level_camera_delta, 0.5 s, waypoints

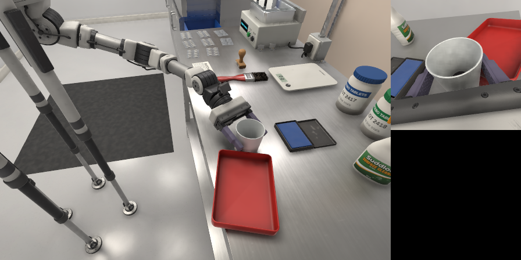R 141 430 385, 54 30 -79, -82 -1 -57, 80. Camera 481, -2 71 70, 100 3 0

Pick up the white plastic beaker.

R501501500500500500497
